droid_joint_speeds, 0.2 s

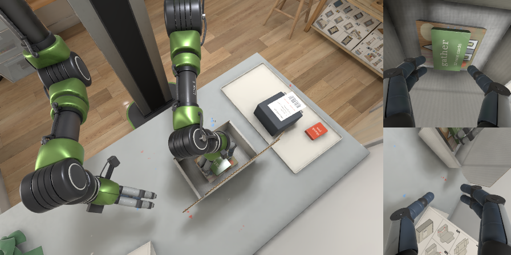R joints 13 8 104 0 -112 -58, 556 -257 949, 46 45 -77, 55 54 64, 50, tips 0 -34 145, 12 34 147, -12 33 146. L joints -33 26 60 -40 -99 -53, 584 -8 845, 23 0 -97, 0 100 0, 80, tips 0 49 145, 12 -48 147, -12 -47 147. Torso joints 702. Base. Camera 667 -133 1497, -34 17 -92, 58 81 -6

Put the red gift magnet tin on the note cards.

[0.00, 0.00, 0.00, 0.00, 0.00, 0.00, 0.60, 0.000, 0.000, 0.000, 0.000, 0.000, 0.000, 0.000, 0.000, 0.000, 0.08, -0.30, 0.82, 0.09, -0.43, 0.24, 0.38, 0.000, -0.008, 0.000, 0.000, 0.006, 0.000, 0.000, 0.000, 0.000, 0.000, 0.000, 0.000, 0.00]
